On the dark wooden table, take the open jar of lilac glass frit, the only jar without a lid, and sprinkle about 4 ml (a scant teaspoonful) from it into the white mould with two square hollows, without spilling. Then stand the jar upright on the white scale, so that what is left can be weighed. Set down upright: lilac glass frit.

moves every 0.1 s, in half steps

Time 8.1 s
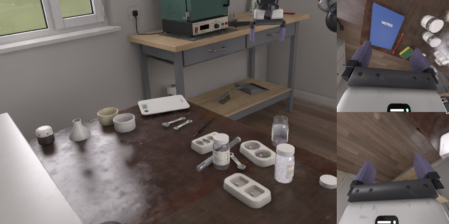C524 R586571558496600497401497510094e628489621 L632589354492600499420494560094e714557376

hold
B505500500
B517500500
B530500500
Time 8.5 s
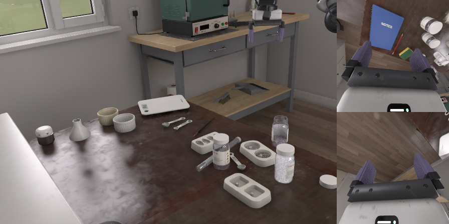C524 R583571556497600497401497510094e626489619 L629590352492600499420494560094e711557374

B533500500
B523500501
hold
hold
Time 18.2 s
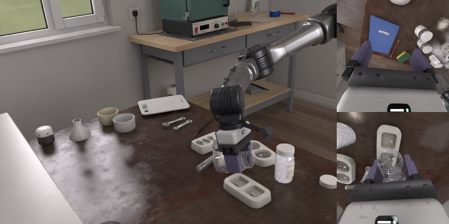C524 R537626436514597480440492420052e566580519 L623589347492600499420494560094e704557369

hold
hold
hold
hold
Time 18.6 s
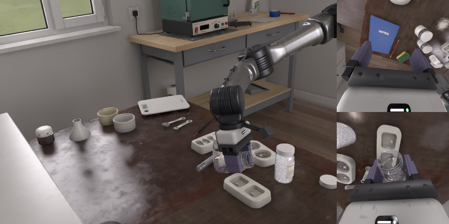C524 R537626436514597480440492420052e566580519 L623589347492600499420494560094e704557369

R498504502506500509500
R496510501513500519500
R498514502516500523500
R498516502517500526500
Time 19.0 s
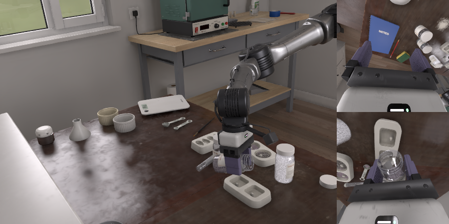C524 R537628437503599488441492420052e567579518 L623589347492600499420494560094e704557369

R500516502519500528500
R500516502521500528500
R500516502521500528500e508490477
R500514500519500528500
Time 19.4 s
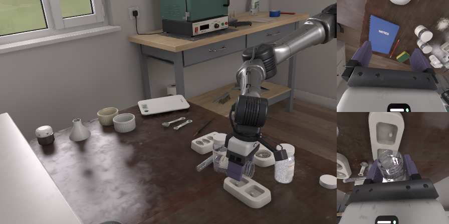C524 R536632437482598503443492418052e569578514 L623589347492600499420494560094e704557369

R500510500517500528500
R500510500518500524500
R502506500514500521500
R502502498513500519500
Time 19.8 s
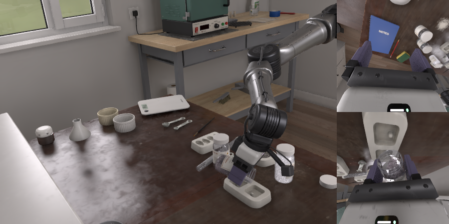C524 R536634437466593514444492417052e571577509 L623589347492600499420494560094e704557369

R512498492516500521500
R516496489518500524500
R498498502505498507500
R474502517492500490500
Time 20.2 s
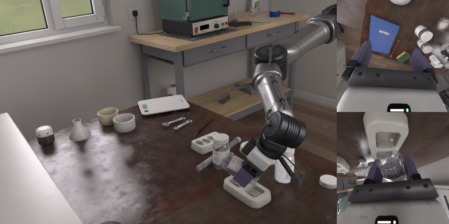C524 R539634435452585523446492416052e574577505 L623589347492600499420494560094e704557369

R488500510498500498500
R519496487510500514500
R512498488503500505500e507492487
R484502511494500491500
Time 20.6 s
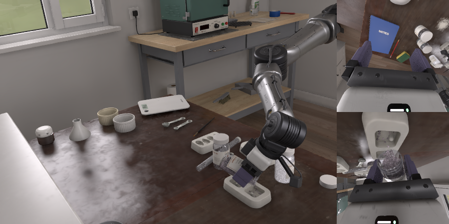C524 R539634436452585522446492416052e574577504 L623589346492600499420494560094e704557369

R486498512500500500500
R516496491510500514500
R514500488503500505500
R484504509492500488500
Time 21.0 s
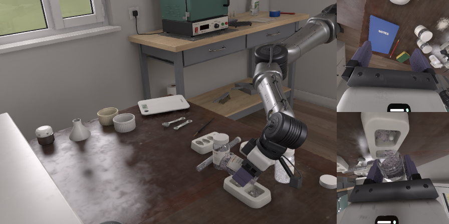C524 R538633436450583524446492416052e574577504 L622589347492600499420494560094e704557369

R476502518490500486500
R498498502
R516500489
hold
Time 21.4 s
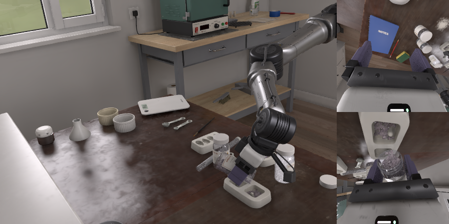C524 R537634437456588519446491416052e573577507 L622589347492600499420494560094e704557369

hold
hold
hold
hold
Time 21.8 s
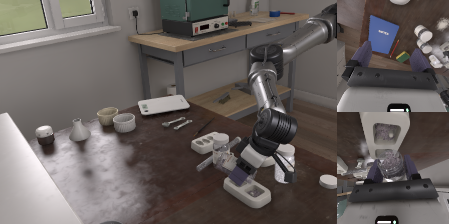C524 R537634437456588520446491416052e573577507 L622589347492600499420494560094e704557369

R503500496
hold
R500500498
hold
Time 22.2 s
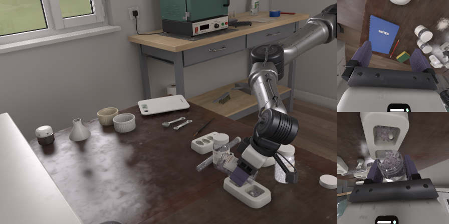C524 R537634437456587520446491416052e573577506 L622589347492600499420494560094e704557369

hold
hold
R512496492510500512500
R516494489516500521500
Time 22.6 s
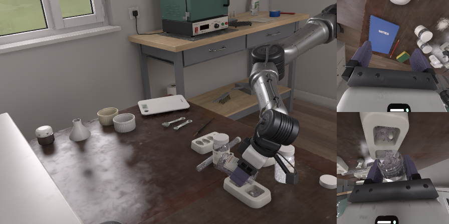C524 R538634436453586522446492416052e574577505 L622589347492600499420494560094e704557369

R498498500505500507500
R472502517492500490500
R488498510498500500500e493494505
R521494488510500514500e517492473
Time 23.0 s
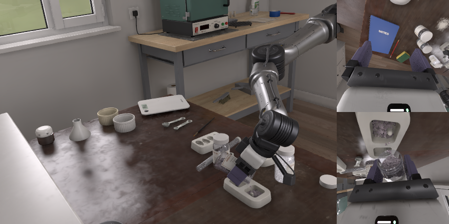C524 R536633438451584523446492416052e574577505 L622589347491600499420494560094e704557369

R514498488503500505500
R482506511490500486500
R476504520490500486500
R499500504
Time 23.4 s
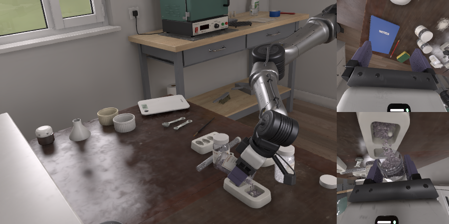C524 R535634438453586522446492416052e573577506 L622589347491600499420494560094e704557369

R515500487
hold
hold
hold
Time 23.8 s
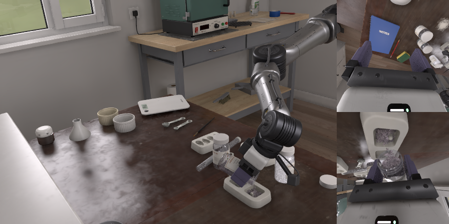C524 R537634436453586521446492416052e574577505 L623589347492600499420494560094e704557369

hold
hold
hold
hold
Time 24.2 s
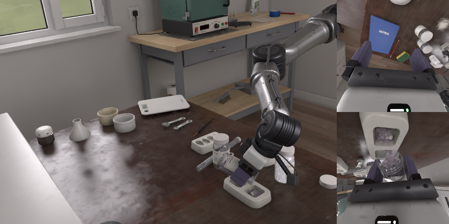C524 R537634436453586521446492416052e574577505 L623589347492600499420494560094e704557369

hold
R500500500494500491500
R500502502487500481500
R495498503483500474500
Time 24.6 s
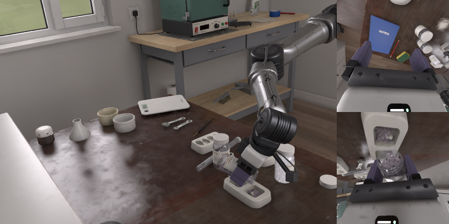C524 R537634437459590517445492417052e572577507 L623589347492600499420494560094e704557369

R495494503479500470500
R498488502479500470500
R500486500479500470500
R500484500477500469500
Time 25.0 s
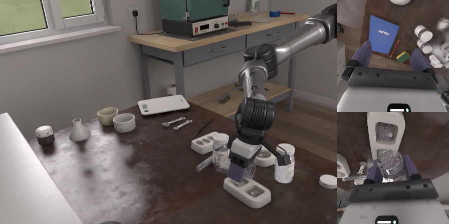C524 R537632437481598503444491418052e569578513 L623589347492600499420494560094e704557369

R498482500477500469500e487498526
R500482500479500470500
R500478500479502470500
R501468504483500474500
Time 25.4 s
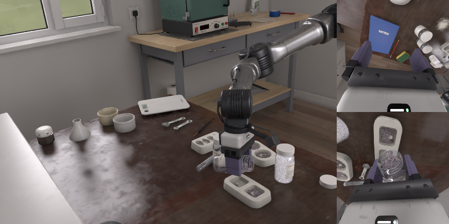C524 R537628437501599489442491419052e566579518 L622589347492600499420494560094e704557369

R498452512486500479500
R493428527490504486500
R488412542494508491500
R481416559494512491500
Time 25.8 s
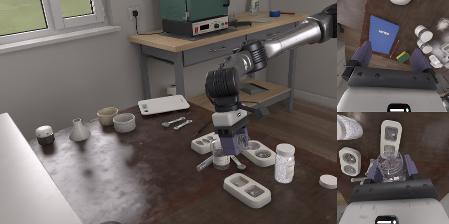C524 R535613442515596478438492422052e562575527 L623589347492600499420494560094e704557369

R477434577492516488500e472482582
R475460591488520486500e477498601
R473480599485524483500e483512609
R471494600483528483500e492518615
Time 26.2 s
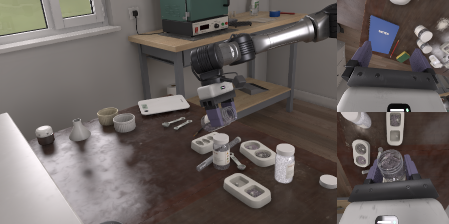C524 R531603458520593469428492431052e557574547 L622589347491600499420494560094e704557369

R471496598483530484500
R469498596483530484500
R470498594480528486500
R469498596480528488500
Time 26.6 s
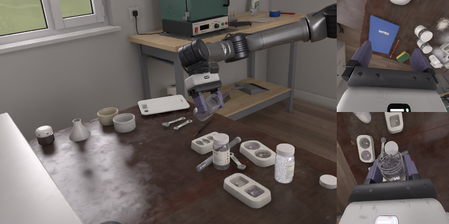C524 R523602482521584450413493452052e559578571 L623589347492600499420494560094e704557369

R469498596480530488500
R468498596478530490500
R468498596477528492500
R468496596477528492500
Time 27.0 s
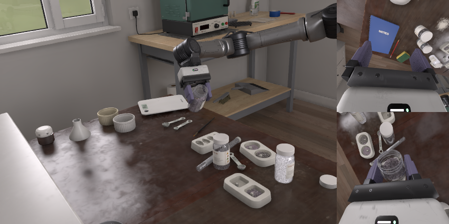C524 R517602500516574435405494471052e565580592 L623589347492600499420494560094e704557369

R468496596477528492500e539486585
R467496598479530494500
R465496597478530496500
R467498598476528497500
